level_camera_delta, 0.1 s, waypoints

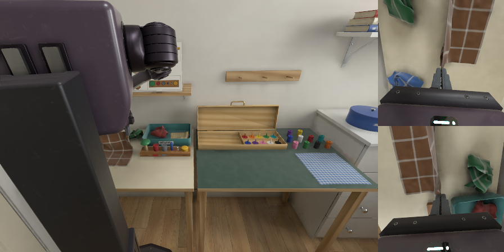R -388 545 921, -8 99 10, 3 -9 100, 2. L -635 545 927, 9 99 8, -2 8 -100, 2. Base. Camera 1482, -1 48 88, 100 2 0

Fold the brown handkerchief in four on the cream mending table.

R500499498499501500498 L500499497499500500498 B500500500
